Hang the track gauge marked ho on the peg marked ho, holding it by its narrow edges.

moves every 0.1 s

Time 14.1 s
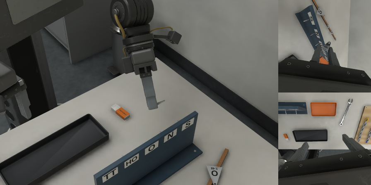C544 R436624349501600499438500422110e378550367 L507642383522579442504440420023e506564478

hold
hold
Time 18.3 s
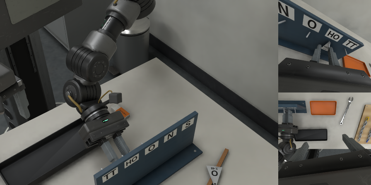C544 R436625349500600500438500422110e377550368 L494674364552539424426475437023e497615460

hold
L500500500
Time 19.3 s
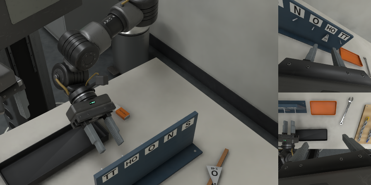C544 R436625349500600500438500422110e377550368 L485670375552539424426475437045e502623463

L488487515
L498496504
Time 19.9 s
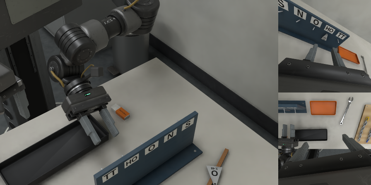C544 R436625349500600500438500422110e377550368 L482666378552539424426475437045e501630464

hold
hold
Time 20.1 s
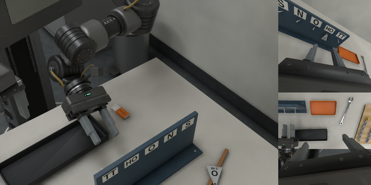C544 R436625349500600500438500422110e377550368 L482666378552539424426475437045e501630464

hold
hold
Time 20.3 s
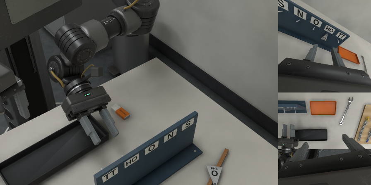C544 R436625349500600500438500422110e377550368 L482666378552539424426475437045e501630464

done
